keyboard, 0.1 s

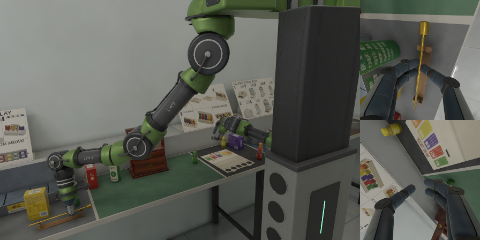R 185 498 1393, -37 71 60, -10 61 -78, 18, tips 0 -18 146, 12 17 147, -12 17 147. L -480 628 888, -16 94 30, 45 34 -82, 2, tips 0 9 145, 12 -10 146, -12 -10 147. Base. Camera 664, -1 27 96, 100 4 0

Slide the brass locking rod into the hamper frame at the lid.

R> x1 L> d1 r1 x2
